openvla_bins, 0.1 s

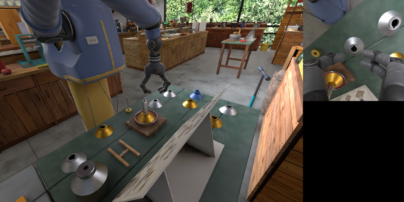R 20 -51 787, 2 85 52, 98 -13 17, 40, tips 0 -32 159, 15 30 160, -15 30 160. Base. Camera 452, -3 -85 -52

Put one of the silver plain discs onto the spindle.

128 131 130 128 128 128 68 128 128 128 128 128 128 128 128 128 128 128 128
